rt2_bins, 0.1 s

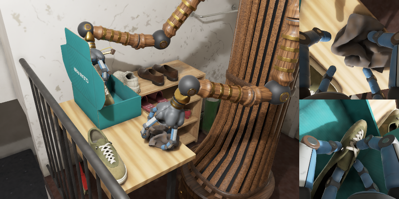R 710 -312 151, 8 58 -81, 96 18 22, 46, tips 0 -36 175, 39 -3 175, -3 30 174, -1 -1 174. L 593 53 41, 29 -31 -91, -95 -2 -30, 115, tips 0 69 178, 68 1 179, 0 -65 179, -69 -1 178. Base. Camera 1120 840 777, -45 -73 -51, -85 52 1

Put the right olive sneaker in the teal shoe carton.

0 128 129 120 128 128 128 214 128 127 128 128 128 128 128 128 128 126 127 130 128 128 128 128 128 128 83 128 129 128 126 128 129 128 128 128 129 128 128 128 128 128
